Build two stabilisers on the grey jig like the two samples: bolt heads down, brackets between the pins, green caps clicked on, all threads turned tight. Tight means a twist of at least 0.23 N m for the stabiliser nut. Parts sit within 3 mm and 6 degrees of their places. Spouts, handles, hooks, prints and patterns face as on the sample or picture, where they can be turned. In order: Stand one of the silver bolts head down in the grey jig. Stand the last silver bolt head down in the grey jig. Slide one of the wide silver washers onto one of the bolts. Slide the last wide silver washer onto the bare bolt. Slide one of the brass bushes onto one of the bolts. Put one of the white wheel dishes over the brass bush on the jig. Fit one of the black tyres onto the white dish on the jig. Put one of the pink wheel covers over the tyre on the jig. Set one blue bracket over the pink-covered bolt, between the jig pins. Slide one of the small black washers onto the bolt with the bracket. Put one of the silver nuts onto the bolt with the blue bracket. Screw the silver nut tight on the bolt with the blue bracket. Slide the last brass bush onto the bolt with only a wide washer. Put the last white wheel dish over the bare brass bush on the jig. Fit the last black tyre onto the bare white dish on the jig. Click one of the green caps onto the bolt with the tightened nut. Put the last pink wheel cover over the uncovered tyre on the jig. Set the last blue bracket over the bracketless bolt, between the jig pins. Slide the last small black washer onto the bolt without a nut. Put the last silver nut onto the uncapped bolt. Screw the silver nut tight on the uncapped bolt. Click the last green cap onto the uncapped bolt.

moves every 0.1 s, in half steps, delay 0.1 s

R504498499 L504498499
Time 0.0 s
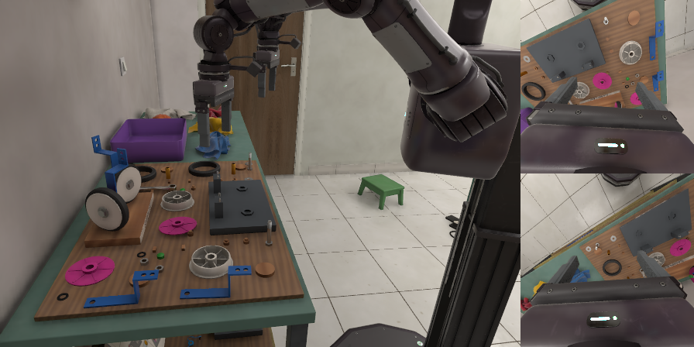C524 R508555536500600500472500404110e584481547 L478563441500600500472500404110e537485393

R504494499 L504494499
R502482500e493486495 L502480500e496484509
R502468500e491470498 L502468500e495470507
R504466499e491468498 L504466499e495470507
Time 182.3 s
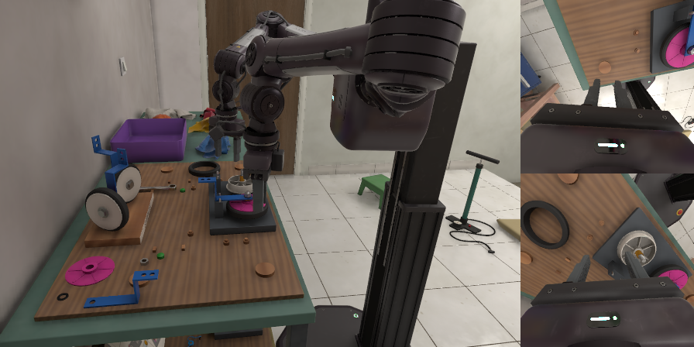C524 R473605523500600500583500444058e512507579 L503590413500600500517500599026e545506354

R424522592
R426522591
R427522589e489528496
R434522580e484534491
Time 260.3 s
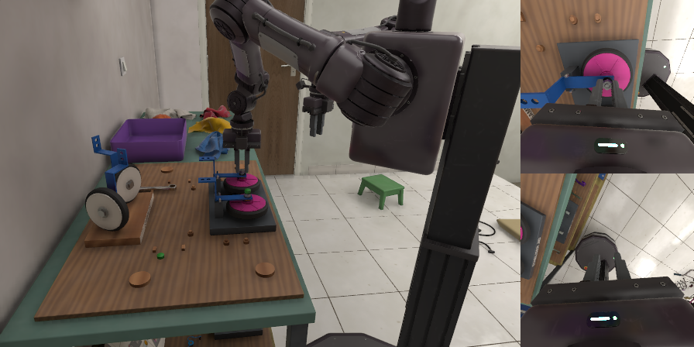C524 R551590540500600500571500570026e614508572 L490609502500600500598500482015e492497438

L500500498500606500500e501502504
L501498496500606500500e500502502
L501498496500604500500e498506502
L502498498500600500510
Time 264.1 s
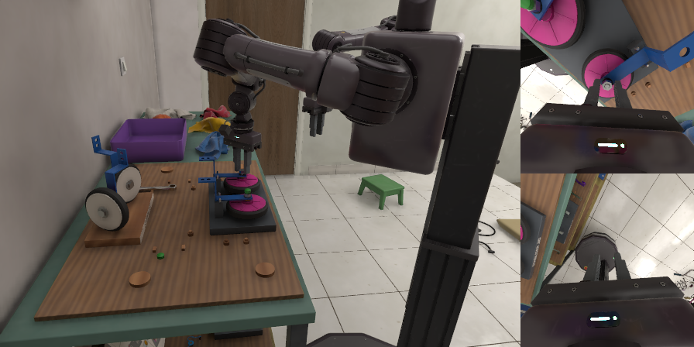C524 R551590540500600500571500570026e615509572 L490609502500600500409500542025e484514433

L502498498500394500500e501506504
L502500498500394500500e501506504
L500500498500400500500e501504504
L502498498500416500500
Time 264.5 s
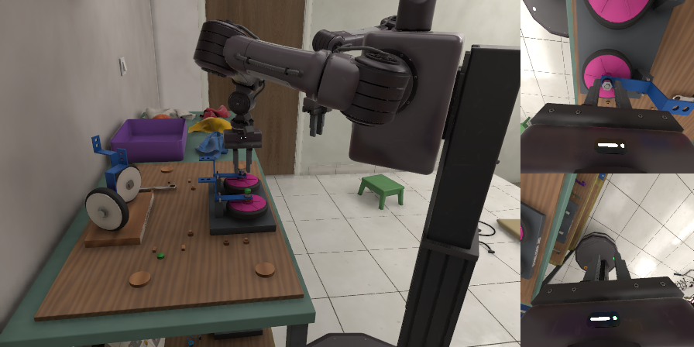C524 R551590540500600500571500570026e615509572 L490609502500600500404500474025e484514433

L502498498500436500474
L499498496500460500500e500504502
L501498496500480500500
hold
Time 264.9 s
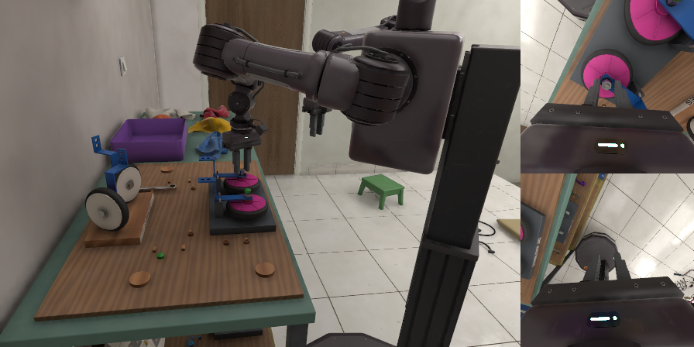C524 R551590540500600500571500570026e614508572 L490609502500600499424500436025e483516433

L502500498502498500500
hold
hold
hold
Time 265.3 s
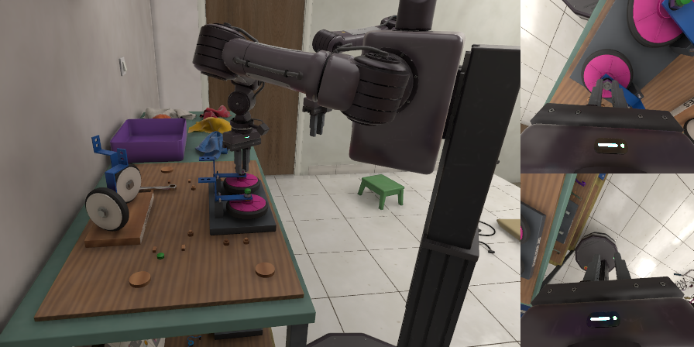C524 R551590540500600500571500570026e614508572 L490609502500600500424500435015e483516433

hold
L502500498500530502500e505488507
L502500498500562502500
L502500498500584500500
L502500498500596498500e509474506
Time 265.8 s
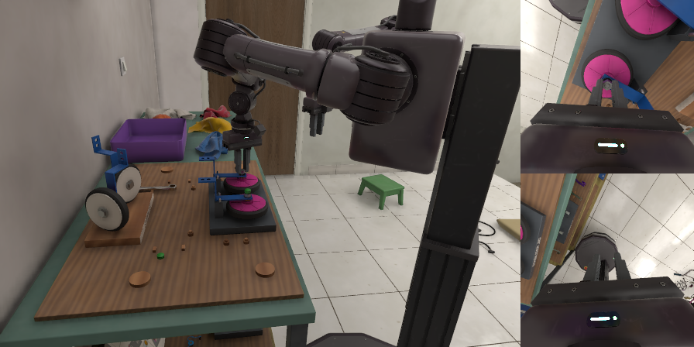C524 R551590540500600500571500570026e614508572 L490609502500600500411499454015e484513433

L502500498500604500500
L502500498500606500500
L502500498500606500500e514472510
L501500496500604498500
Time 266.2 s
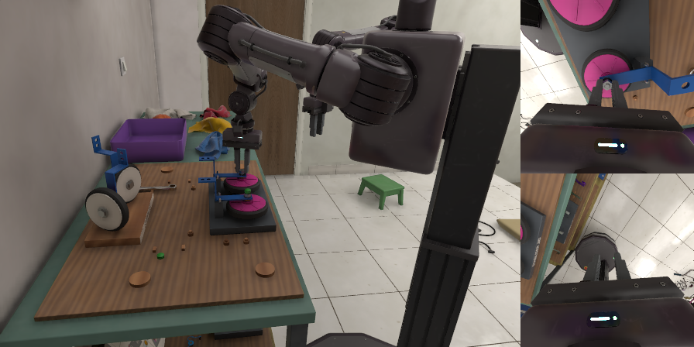C524 R551590540500600500571500570026e614508572 L490609502499600500408500538015e487506435

L501500496500606498500
L501500496500606500500e521470516
L501500496500604500500
L501500496500604500500e514484512
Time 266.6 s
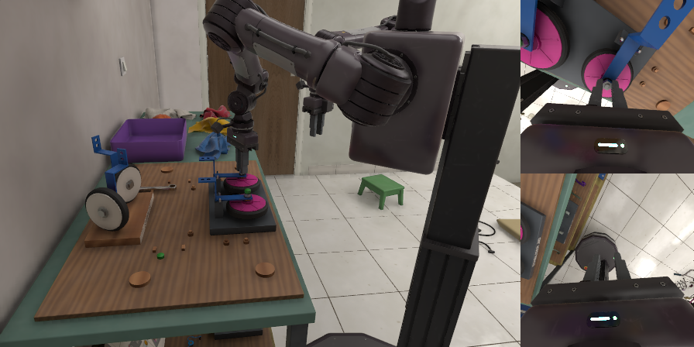C524 R551590540500600500571500570026e614508572 L490609502500600500464500593015e491499438

L501500496500606500500
L501500496498606500500e505498507
L501500496498604500500e499508504
L501500496500604500500e501504504
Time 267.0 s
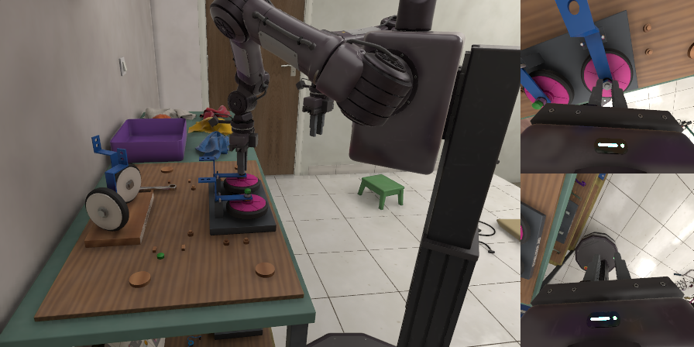C524 R551590540500600500571500570026e614508572 L490609503500600500543500591015e492498438

L501500496500606500500e501502504
L499500496498606500500e499506504
L499500496498606500500e499508504
L499500496500606500500e503504506
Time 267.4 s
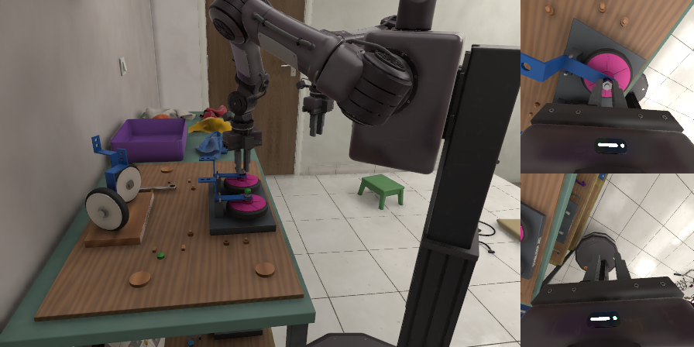C524 R551590540500600500571500570026e614508572 L490610503500600500595499532015e492498438

L499500496500604502500e503502506
L499500496500604502500e503500507
L499500496500606502500e503500506
L499500496500606502500e503502506
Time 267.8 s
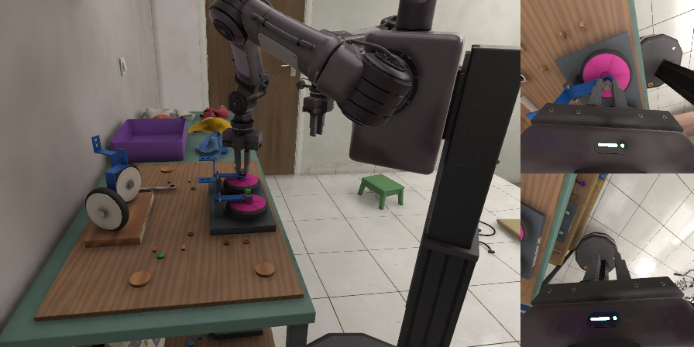C524 R551590540500600500571500570026e614508572 L490610502501600500589500454015e492497438

L499500496500606502500e503502506
L499500496500602500510
L500500498500584500500
L500500498500564502500
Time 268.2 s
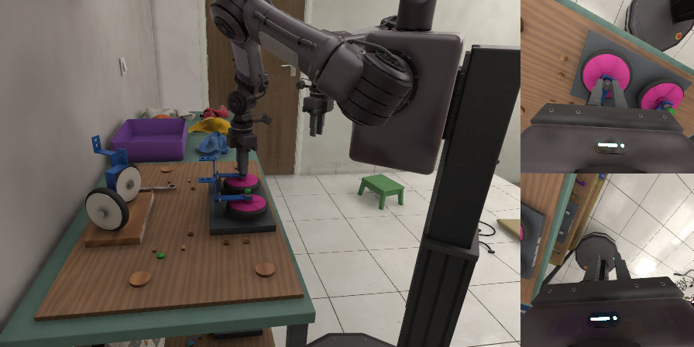C524 R551590540500600500571500570026e614508572 L490610502501600500531500405015e494495439

L500500498500536502500
hold
L502498498
hold
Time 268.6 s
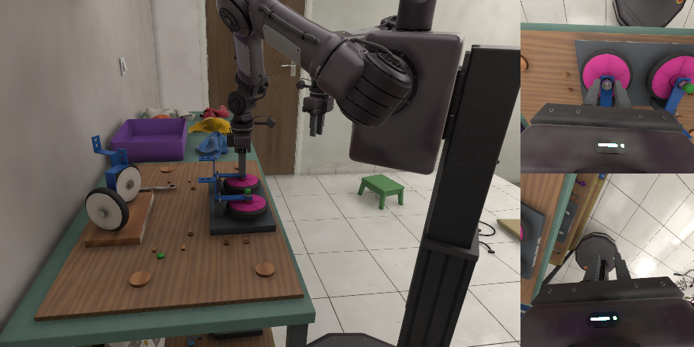C524 R551590540500600500571500570026e614509572 L490610502500600500509500400025e495494440

hold
hold
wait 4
L502498500500472500500
L502498500500440500500
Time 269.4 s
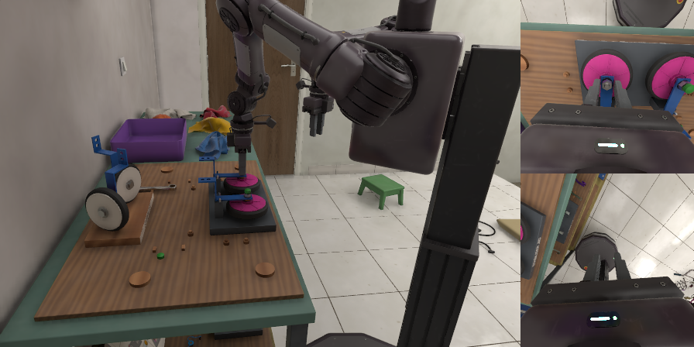C524 R551590540500600500571500570026e614509572 L490610502500600500512500401025e495495440

L500500498500418500500
L499500496500404500500
L501498496500398500500
L501498496500396500500
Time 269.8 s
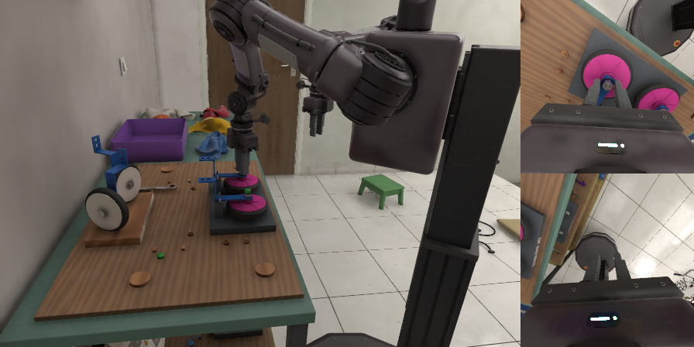C524 R551590540500600500571500570026e614509572 L490610503500600500570500429025e490501437

L502500498500396500500
L502500498500396500500
L502498498500396500500
L502498498500396500500
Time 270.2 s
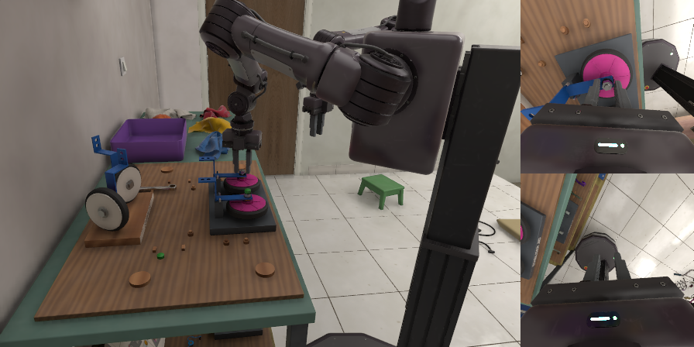C524 R551590540500600500571500570026e615509572 L490610503501600500600499501025e486508435

L501498496500396500500
L501500496500396500500
L502500498500398500500
L500498498498396500500e498514502
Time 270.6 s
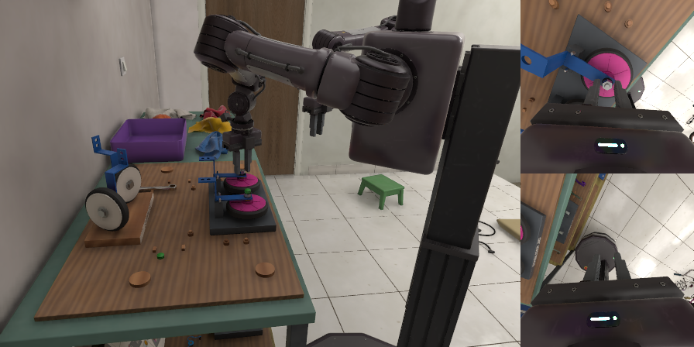C524 R551590540500600500571500570026e615509572 L490610502501600500576499565025e484513433

L500498498498396500500e503502507
L502498498500396502500e503496506
L504500497500398502500e500502502
L501498496500396500500e503498506
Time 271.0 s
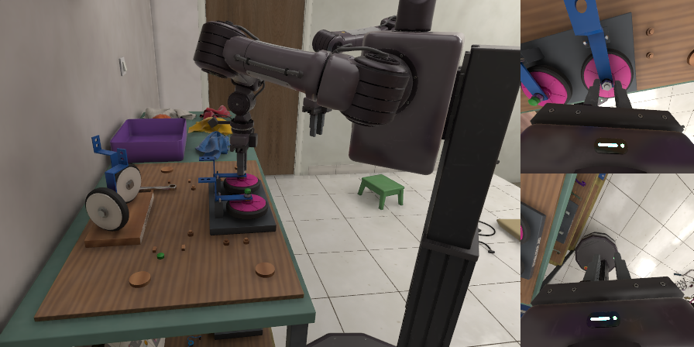C524 R551590540500600500571500570026e615508572 L490610503500600500497500600025e483515433

L499500496500396500500e503498506
L500498498500396500500e503498506
L502500498500396500500e500504502
L502498498500396500500e500504502
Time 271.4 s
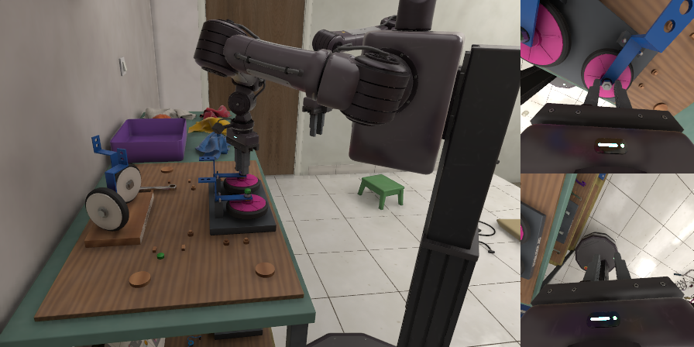C524 R551590540500600500571500570026e614509572 L490610503500600500426500568025e484514433

L501498496500396500500e500504502
L501498496500396500500e500502502
L502500498500396500500e500502502
L502500498500400500500e500502502
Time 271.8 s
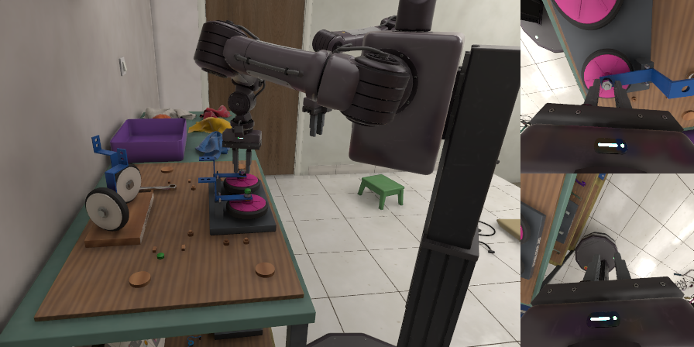C524 R551590540500600500571500570026e614508572 L490610502500600500400500495025e484515433

L502498498500416500500
L502498498500436500474
L501498496500460500500
L501498496500480500500
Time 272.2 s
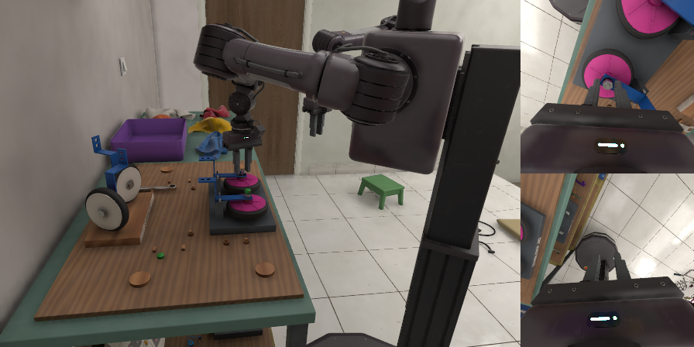C524 R551590540500600500571500570026e614508572 L490610502500600499419500441025e483517433

L502498498502492502500
hold
L502500498500500500500
hold
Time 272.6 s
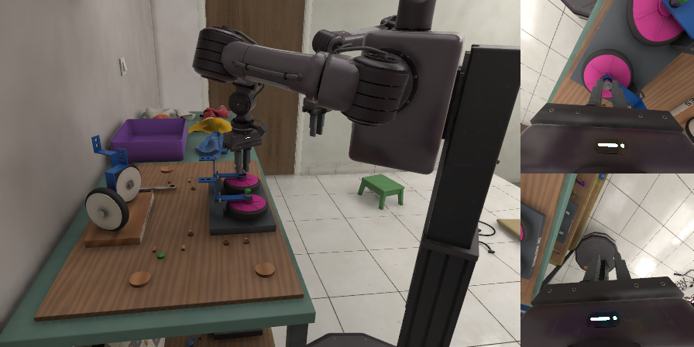C524 R551590540500600500571500570026e614508572 L490610502500600500423500436016e483517433

hold
hold
L500500498500530500500e505488507
L500500498500562500500
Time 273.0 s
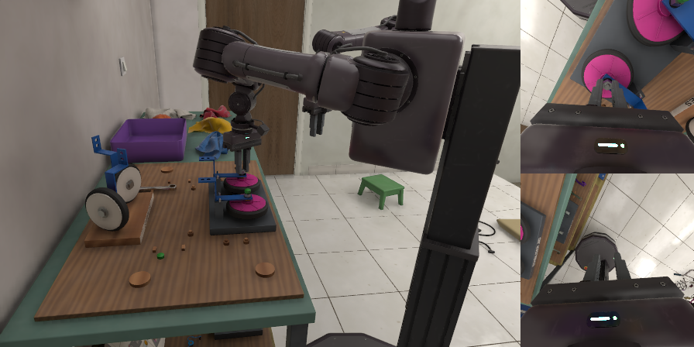C524 R551590540500600500571500570026e614509572 L490610503500600500417500444015e483516433

L502500498500582500500
L502500498502596500500e507476505
L501500496502604500500
L502500498500606500500
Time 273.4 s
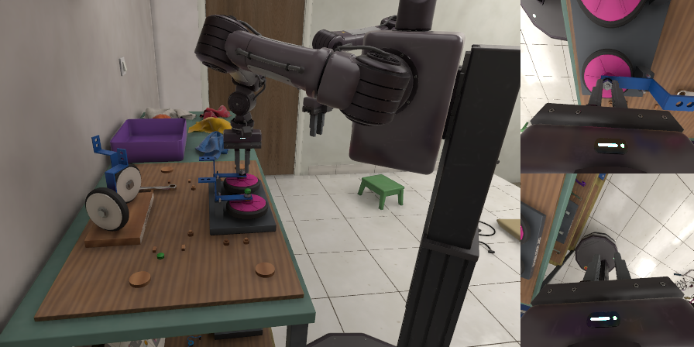C524 R551590540500600500571500570026e614508572 L490610502500600500401500511015e485511434

L502500498500606500500e515472513
L502500498500604500500
L502500498500604500500
L502500498500606500500e519472513
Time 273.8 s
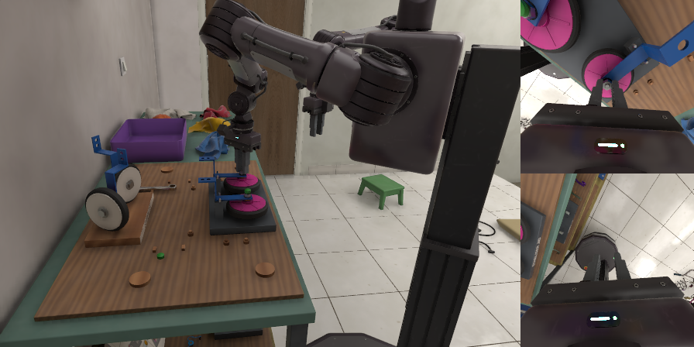C524 R551590540500600500571500570026e614508572 L490610503500600499439500579015e488504436

L502500498502606500500
L502500498502604500500
L502500498500604500500
L500500498500604500500e510490510
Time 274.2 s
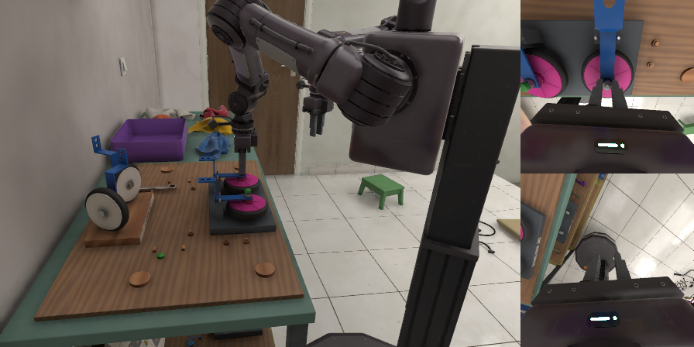C524 R551590540500600500571500570026e615509572 L490610502500600500515500599015e492498439

L500500498500604500500e501500504
L501500496502604500500e496508501
L501500496502606500500e498506498
L502500498500606500500e503500504
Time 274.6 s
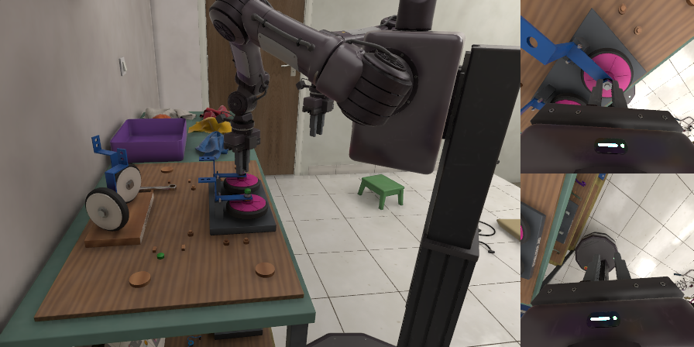C524 R551590540500600500571500570026e614509572 L490610502500600500581500558015e492498438

L502500498500604500500e503500506
L502500498500604500500e501504504
L502500498500606500500e500502502
L500500498500606500500e501504504
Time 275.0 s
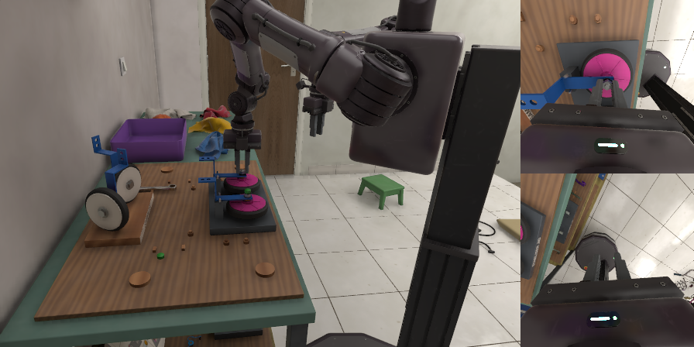C524 R551590540500600500571500570026e614509572 L490610502500600500598500482015e492498439

L500500498500606500500e498506502
L502500498500604500500e496508501
L502500498500604500500e498504502
L500500498500602500510e501502504
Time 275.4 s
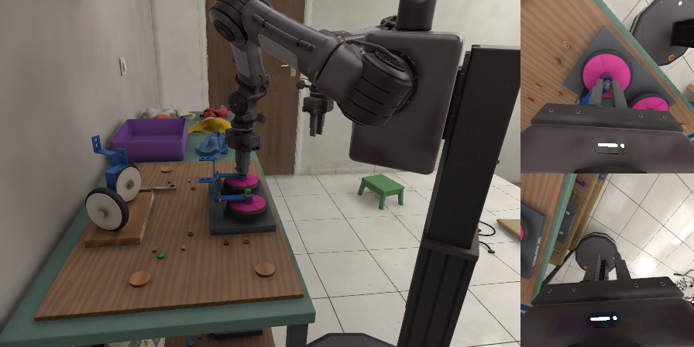C524 R551590540500600500571500570026e614508572 L490610503500600500555500417015e492498439

L500500498500586500500
L500500498500562500500
L502498498500534500500
L501498496
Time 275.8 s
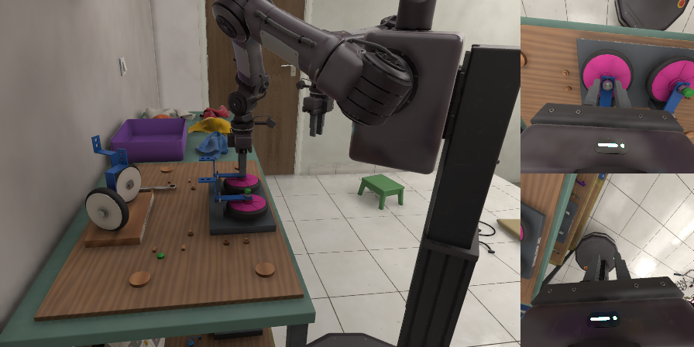C524 R551590540500600500571500570026e614508572 L490610503500600499510500400025e494496440

hold
hold
hold
hold
L502498498500472500500
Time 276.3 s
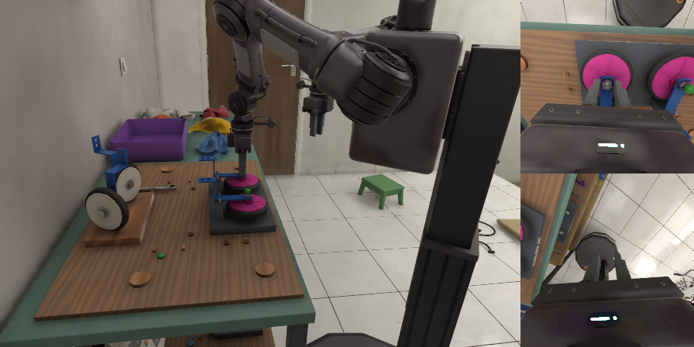C524 R551590540500600500571500570026e614508572 L490610502500600500509500400025e494496440

L502498498500440500500
L500498498502416500500
L500500498502402500500
L499500496500396500500
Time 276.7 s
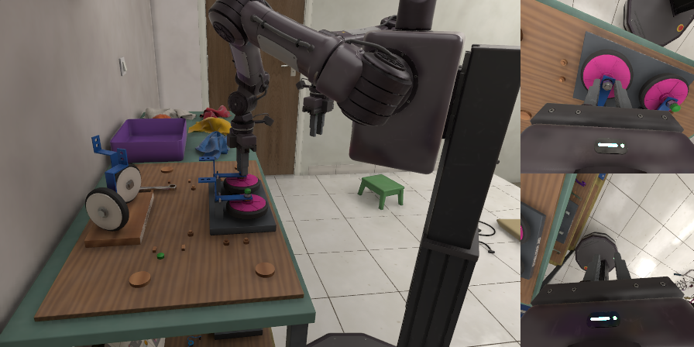C524 R551590540500600500571500570026e614508572 L490610503500600500556500417025e490501437

L501498496500394500500
L504498497500394500500
L502498498500394500500
L502500498500394500500
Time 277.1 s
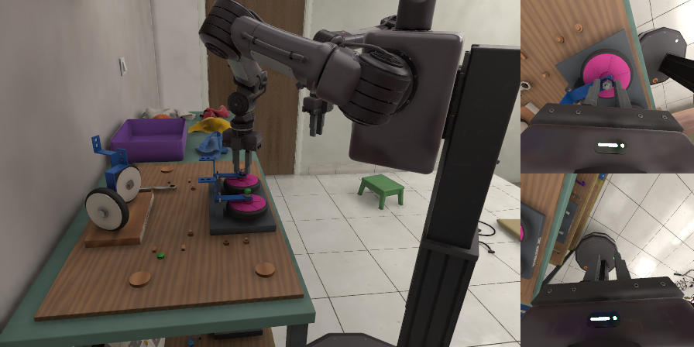C524 R551590540500600500571500570026e614508572 L490610503500600500599500483025e486508435

L499500496500394500500
L501498496500394500500
L502498498500394500500e496524501
L502500498500394500500e501508504
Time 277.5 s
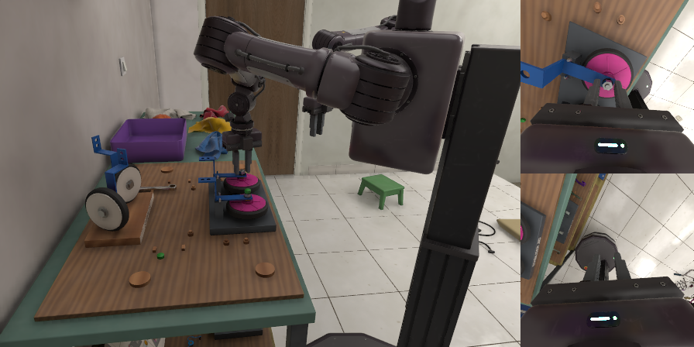C524 R551590540500600500571500570026e615509572 L490610502500600500580500560025e483515433

L502500498500394500500e501506504
L502498498500394500500e503500507
L501498496500394500500e503500507
L501498496500396500500e503500507
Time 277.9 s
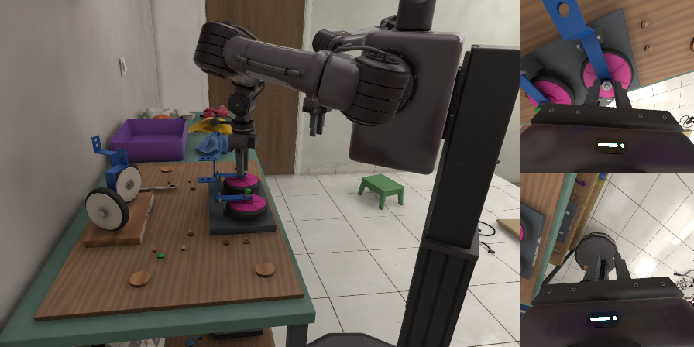C524 R551590540500600500571500570026e615509572 L490610503500600500511500599025e484514433

L501500496500394500500e501506504
L500498498500394500500e500504502
L500498498500394500500e503498506
L502498498500394500500e503500507
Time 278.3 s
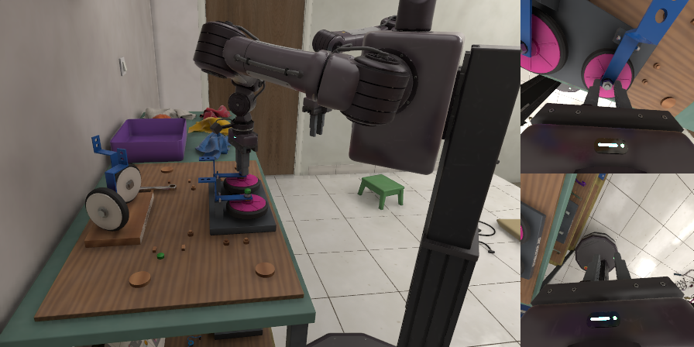C524 R551590540500600500571500570026e615509572 L490610503500600500436500577025e484514433

L502498498500394500500e501506504
L501500496500394500500e501506504
L501500496500394500500e503498506
L502498498500394500500e500504502
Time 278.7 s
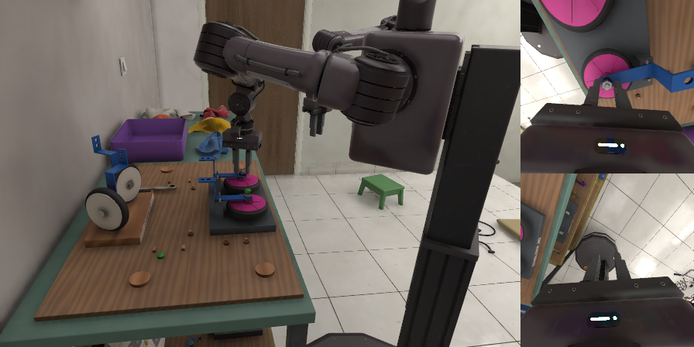C524 R551590540500600500571500570026e615509572 L490610502500600500400500506025e484515433

L502498498500398500500e500502502
L501498496500414500500e500502502
L502498498500436500474
L502500498500458500500
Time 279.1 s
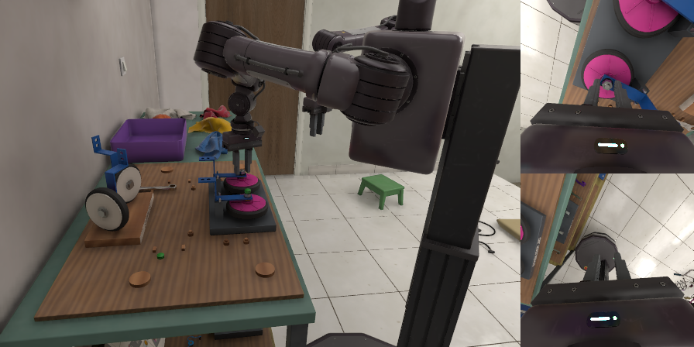C524 R551590540500600500571500570026e614508572 L490610502500600500420500440025e483516433

L500498498500478500500
L501498496500492500500
hold
hold
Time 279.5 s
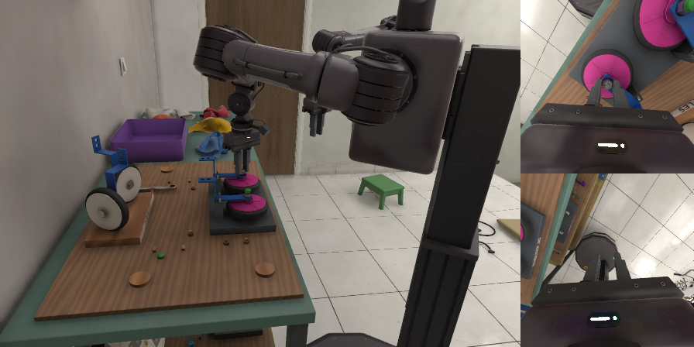C524 R551590540500600500571500570026e614508572 L490610503500600500430500429016e483517433

hold
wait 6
L501500496500530500500
L501500496500562500500e508480509
L501500496500584500500
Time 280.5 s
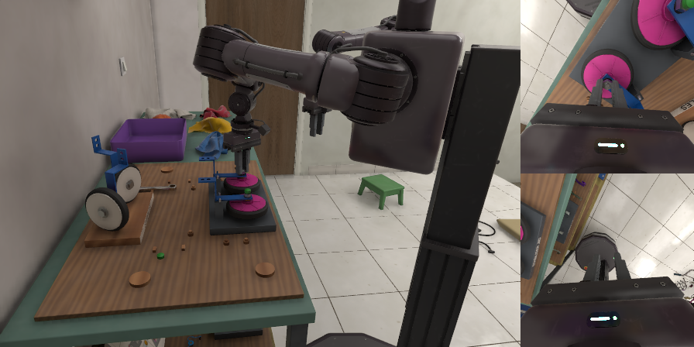C524 R551590540500600500571500570026e615509572 L490610503500600500419500441016e484514433

L501500496500598500500
L501500496500606500500e512474512
L501500496500606500500
L501500496500606500500
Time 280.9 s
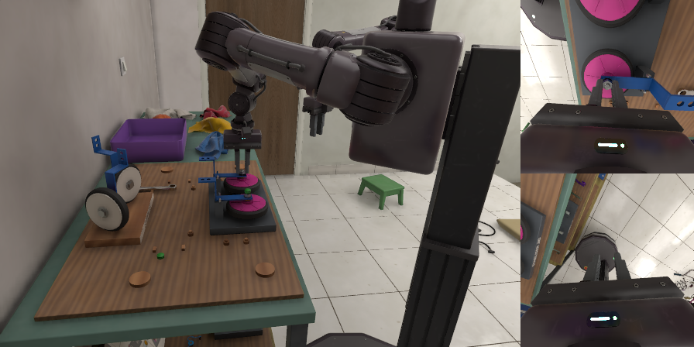C524 R551590540500600500571500570026e615509572 L490610503500600500400500502016e485510434

L501500496500608500500e517472515
L501500496498606500500
L501500496498606500500
L501500496500608500500e521472516
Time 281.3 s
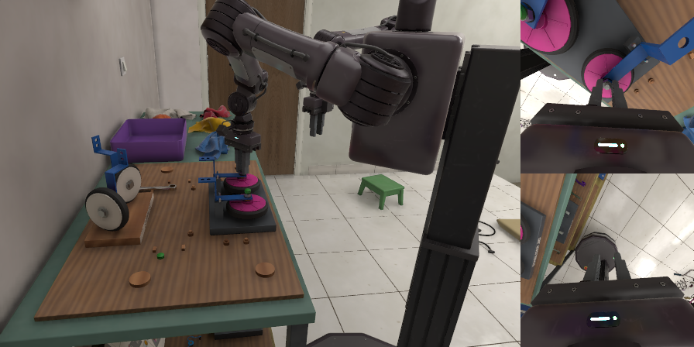C524 R551590540500600500571500570026e614509572 L490610503500600500441500581016e489502437

L501500496500606500500
L501500496500606500500e512488512
L501500496500608500500e501502506
L501500496500606500500e499508504
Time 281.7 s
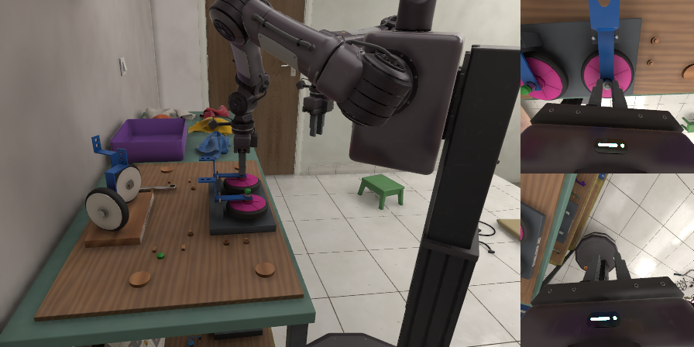C524 R551590540500600500571500570026e614508572 L490610502500600500519500598016e492498438

L501500496500606500500e501506506
L502500498500606500500e501504506
L502500498500608500500e501506506
L502500498500608500500e501506504
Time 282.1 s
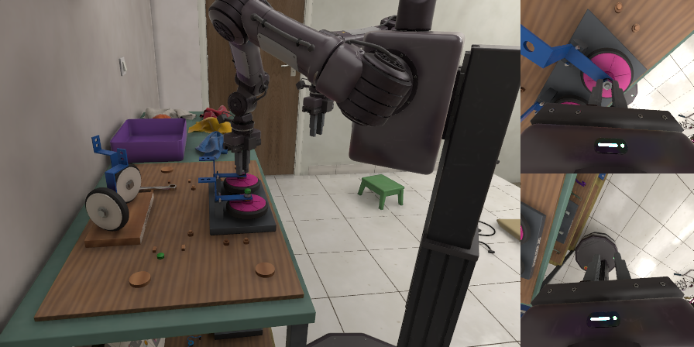C524 R551590540500600500571500570026e614508572 L490610502500600500585500553016e492498438

L502500498500608500500e501504504
L502500498500608500500e501502504
L502500498500606500500e499506504
L502500498500606500500e503502506
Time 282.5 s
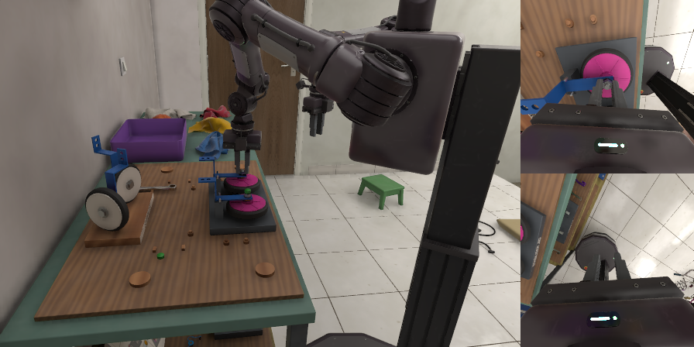C524 R551590540500600500571500570026e614508572 L490610502500600500597500474016e492498438

L502500498500608500500e503500504
L502500498500608500500e501504504
L502500498500604500510e501502504
L502500498500586500500
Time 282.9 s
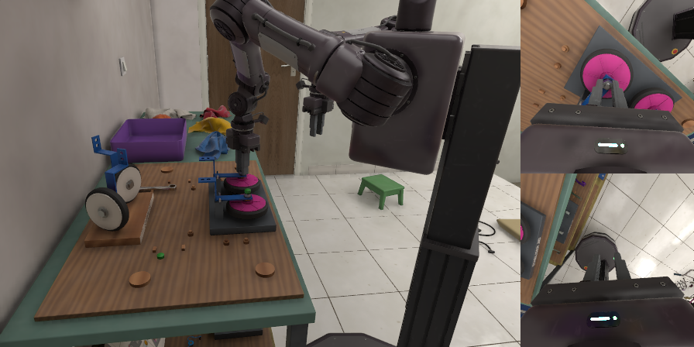C524 R551590540500600500571500570026e614508572 L490610502500600500547500412016e492498439

L502500498500564500500
L501500496500536500500
hold
hold
